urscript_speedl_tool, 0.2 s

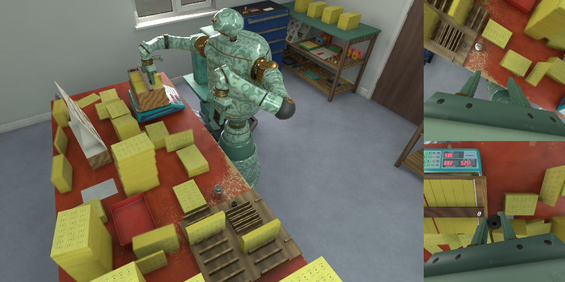R -412 817 1447, 0 100 -1, 60 -1 -80, 27. L -11 746 956, -18 97 -17, -68 0 74, 58. Base. Camera 1156, -3 68 73, 100 4 0

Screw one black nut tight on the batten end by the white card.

speedl(in_tool([-0.003, -0.077, 0.003, 0.01, 0.03, -1.26]), a=5) # right
rq_move(254) # right
speedl(in_tool([0.000, 0.000, 0.000, 0.00, 0.00, 0.00]), a=5) # left
rq_move(120) # left
set_base([0.000, 0.000, 0.00])
